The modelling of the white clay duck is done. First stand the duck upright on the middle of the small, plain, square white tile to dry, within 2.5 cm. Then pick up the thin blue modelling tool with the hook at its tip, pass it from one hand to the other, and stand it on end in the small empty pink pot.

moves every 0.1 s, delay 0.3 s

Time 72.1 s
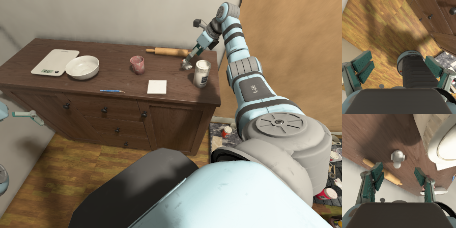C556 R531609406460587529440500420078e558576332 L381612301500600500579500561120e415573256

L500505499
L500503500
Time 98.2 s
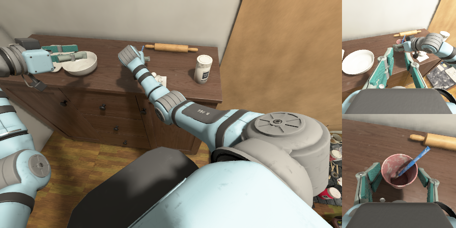C556 R463615404490561579599500512088e504593313 L429573353545540580588495452028e429579261

R504463470500501499500
R504462472
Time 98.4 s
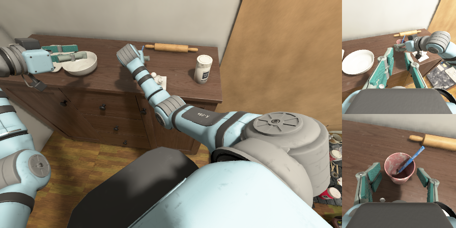C556 R463611400490561579599500513088e504595310 L429573353545540579588495452028e429579261

R504469477
R503479485
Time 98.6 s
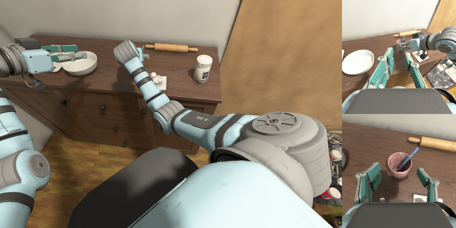C556 R464604393489561579599501513088e504598307 L429573353545540579588495452028e429579261

R502488492
hold
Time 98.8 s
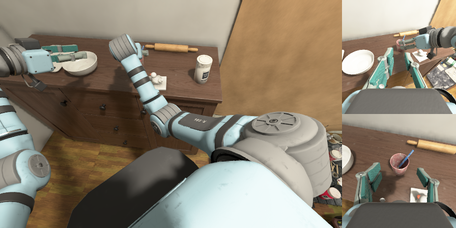C556 R465596387489560579599500513088e501598305 L429573353545540579588495452028e429579261

R500499500500501500500
hold
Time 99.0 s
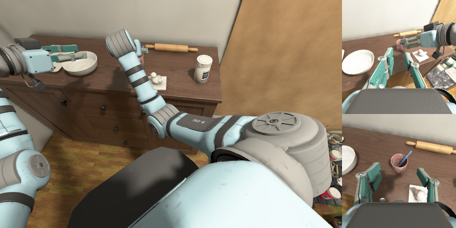C556 R465592385490561579599500513088e499597304 L429573353545540580588495452028e429579261

hold
hold
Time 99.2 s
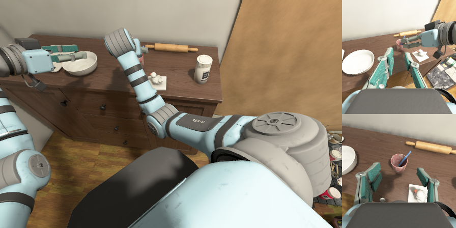C556 R465592384490561579599500512088e499597304 L429573353545540580588495452028e429579261

hold
hold
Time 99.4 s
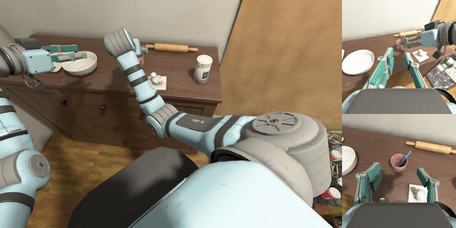C556 R465592384491561579599500512088e499597304 L429573353545540580588495452028e429579261

hold
hold
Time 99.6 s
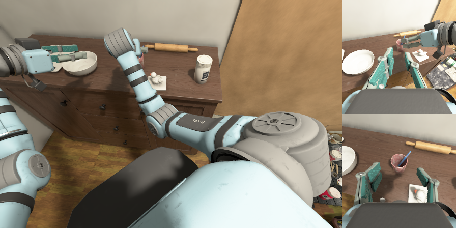C556 R465592384491561579599500512088e499597304 L429573353545540580588495452028e429579261

hold
hold
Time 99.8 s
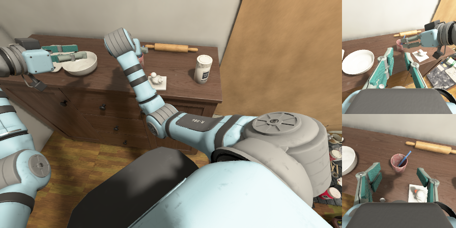C556 R465592384491561579599500512088e499597304 L429573353545540580588495452028e429579261

hold
hold
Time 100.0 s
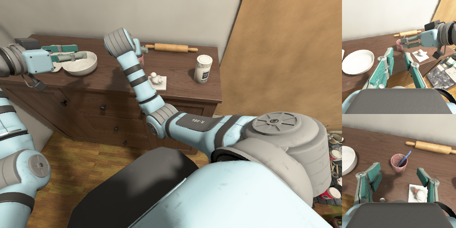C556 R465592384491561579599500512088e499597304 L429573353545540580588495452028e429579261

done
